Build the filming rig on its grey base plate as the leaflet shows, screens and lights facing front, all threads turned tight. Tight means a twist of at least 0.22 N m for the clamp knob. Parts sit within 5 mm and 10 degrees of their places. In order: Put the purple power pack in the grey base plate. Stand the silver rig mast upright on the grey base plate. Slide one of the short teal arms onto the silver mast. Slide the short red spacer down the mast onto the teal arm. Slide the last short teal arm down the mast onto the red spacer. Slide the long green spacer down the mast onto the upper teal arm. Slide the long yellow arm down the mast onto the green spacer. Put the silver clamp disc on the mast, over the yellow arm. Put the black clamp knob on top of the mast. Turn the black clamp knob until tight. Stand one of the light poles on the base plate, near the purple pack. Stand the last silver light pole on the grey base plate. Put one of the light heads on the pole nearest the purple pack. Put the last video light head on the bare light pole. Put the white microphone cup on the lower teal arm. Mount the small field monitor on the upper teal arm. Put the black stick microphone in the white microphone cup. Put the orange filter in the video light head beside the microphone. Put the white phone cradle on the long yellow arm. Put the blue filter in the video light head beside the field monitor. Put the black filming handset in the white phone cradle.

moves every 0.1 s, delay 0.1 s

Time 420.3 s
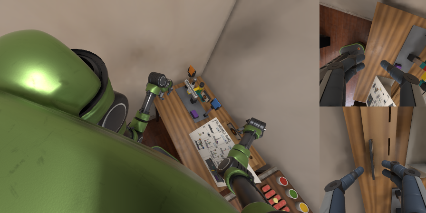C564 R656719308502600501409502459041t500471645i512528646m488529646e578643241 L509681363498600497582503556035t500527645i512474646m488474647e461652280

R504510492
R501503496
R500501498
hold
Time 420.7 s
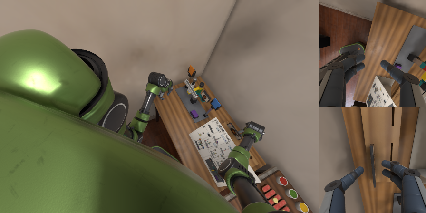C564 R658724305504600502409504459041t500471645i512528646m488529646e579643241 L509681363498600497582503556035t500527645i512474646m488474647e461652280

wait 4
R498498500
hold
hold
R499499500
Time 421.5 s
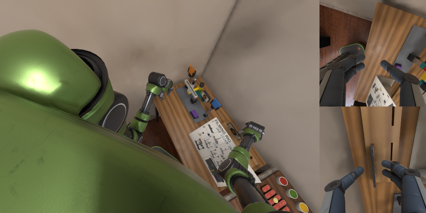C564 R658724305504600502409504459041t500471645i512528646m488529646e579643240 L509681363498600497582503556035t500527645i512474646m488474647e461652280

hold
hold
R499511500501501500500t500504500i500496500m500496500
R499522500502502499500
R499529500t500504500i500496500
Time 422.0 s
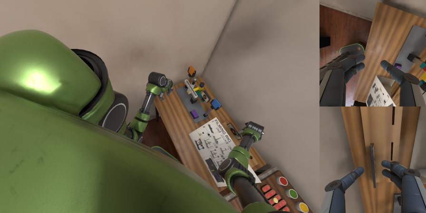C564 R658726305504600502409505460038t500472645i512527646m488527646e579643241 L509681363498600497582503556035t500527645i512474646m488474647e461652280

R499528500502501499500t500504500i500496500m500496500
R500522500t500504500i500496500m500496500
R499516499t500504500i500496500
R500509499t500504500i500496500m500496500
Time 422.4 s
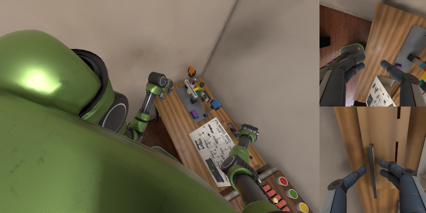C564 R658735306505600504408506461028t500477645i512522646m488523646e582641244 L509681363498600497582503556035t500527645i512474646m488474647e461652280

R500505499t500504500i500496500m500496500
Rt500504500i500496500
R499500499t500504500i500496500m500496500
Rt500504500i500496500m500496500
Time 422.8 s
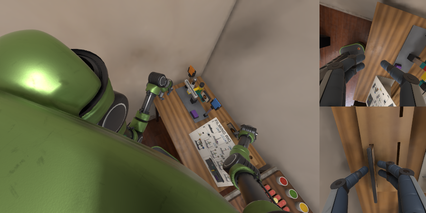C564 R658737305505600504408506461020t500482645i512518646m488519646e584640245 L509681363498600497582503556035t500527645i512474646m488474647e461652280

Rt500504500i500496500
Rt500504500i500496500m500496500
Rt500504500i500496500m500496500
Rt500504500i500496500
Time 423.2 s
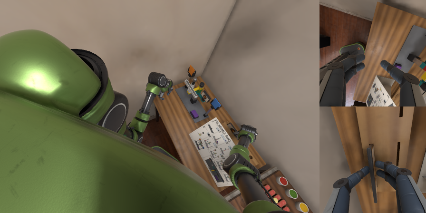C564 R658737306505600504408506461011t500486645i512514646m488515646e583640245 L509681363498600497582503556035t500527645i512474646m488474647e461652280

Rt500504500i500496500m500496500
Rt500499500i500501500m500496500
Ri500501500
Rt500509496i500493497m500495498
Rt500520491i500485494m500489495
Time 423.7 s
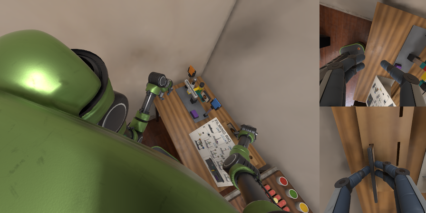C564 R658737306505600504408506461008t500487646i512512647m488511647e584640245 L509681363498600497582503556035t500527645i512474646m488474647e461652280

Rt500527485i500480490m500483491
R500498500t500524486i500481491m500482491
R499491500t500523487i500480491
R499483500t500522488m500481491
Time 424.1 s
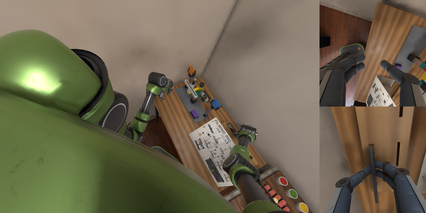C564 R658738305505600504408506461003t500491644i512511646m488511646e583640245 L509681363498600497582503556035t500527645i512474646m488474647e461652280

R498473500
R497465502
R492459508
R486456514
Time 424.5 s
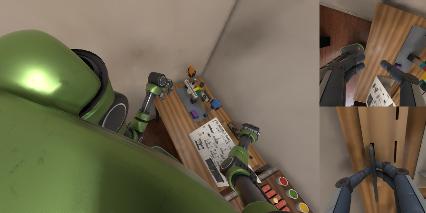C564 R657732306505600504408506461003t500491644i512511646m488511646e580642242 L509681363498600497582503556035t500527645i512474646m488474647e461652280

R478455521499500501500
R473453528
R468453533
R466452535500501501500
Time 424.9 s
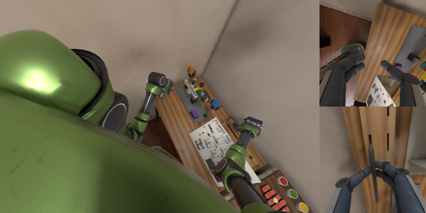C564 R651715313505600504408506461003t500491644i512511646m488511646e575644241 L509681363498600497582503556035t500527645i512474646m488474647e461652280

R465452536
R464452536500500502500
R464452536
R464452535499500502500
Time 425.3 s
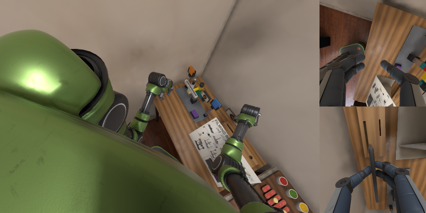C564 R640699325504600503408505462003t500491644i512511646m488511646e572644245 L509681363498600497582503556035t500527645i512474646m488474647e461652280

R463453535
R461454535
R460454535
R460455534499500501500
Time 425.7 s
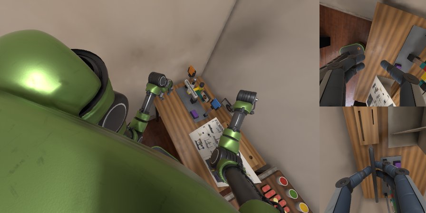C564 R627683338502600502408503461003t500491644i512511646m488511646e570641253 L509681363498600497582503556035t500527645i512474646m488474647e461652280

R460455534
R459455534
R457458533500500501500t500521489i500480490m500480490
R454463532
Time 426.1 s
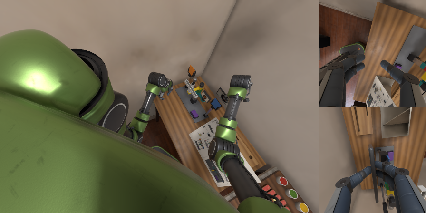C564 R613668350502600501408502462003t500491644i512511646m488511646e568635264 L509681363498600497582503556035t500527645i512474646m488474647e461652279

R450470530499500501500
R445476528499500501500
R441482526
R438487525500500501500
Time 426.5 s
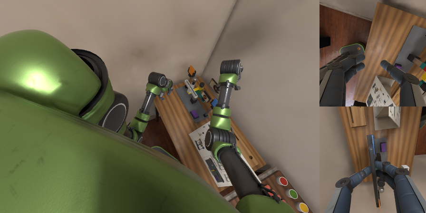C564 R597657361501600500408501462003t500491644i512511646m488511646e562629274 L509681363498600497582503556035t500527645i512474646m488474647e461652279

R438490524
R439492523
R445497520
R454502517
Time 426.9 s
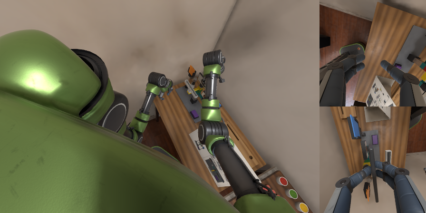C564 R576653370501600500408501462003t500491644i512511646m488511646e554623281 L509681363498600497582503556035t500527645i512474646m488474647e461652279

R467506511
R480508506
R490507502
R495504500
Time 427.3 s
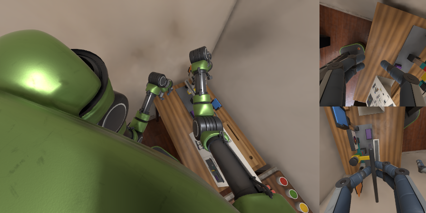C564 R563655375501600500408501462003t500491644i512511646m488511646e548620284 L509681363498600497582503556035t500527645i512474646m488474647e461652279

hold
hold
hold
hold
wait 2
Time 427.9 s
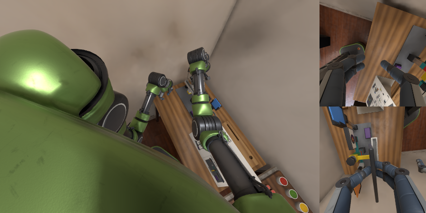C564 R561657376500600500408500462003t500491644i512511646m488511646e547619284 L509681363498600497582503556035t500527645i512474646m488474647e461652279

hold
hold
Rt500520490i500479490m500480489
R501499497
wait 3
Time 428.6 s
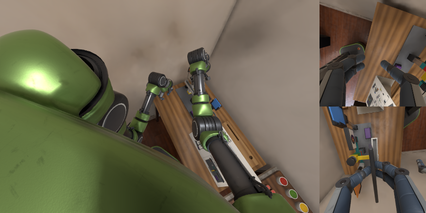C564 R561657376500600500408500462003t500491644i512510646m488511646e547620284 L509681363498600497582503556035t500527645i512474646m488474647e461652279

R500502494500501503500
R500506490500502505500
R500508487500502506500
R499507488500501506500
R499505490500501504500
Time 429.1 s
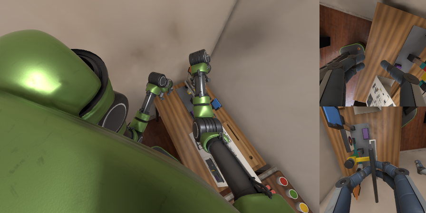C564 R561659374496600500407496463003t500491644i512510646m488511646e549622282 L509681363498600497582503556035t500527645i512474646m488474647e461652279

R499504493500501503500
R500504496
R500506498
R500508498
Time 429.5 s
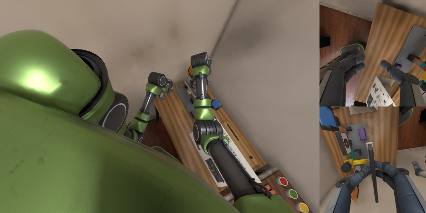C564 R561661372492600500407492464003t500491644i512510646m488511646e549623281 L509681363498600497582503556035t500527645i512474646m488474647e461652279

R500509498
R500510498
R500510498
R501509498
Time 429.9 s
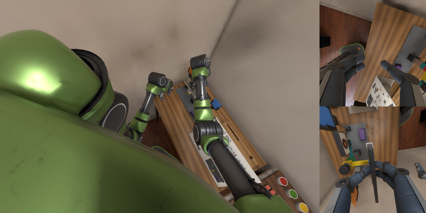C564 R561664371492600500407492464003t500491644i512510646m488511646e549624280 L509681363498600497582503556035t500527645i512474646m488474647e461652279

R501507498
R501504499
R501501499
hold
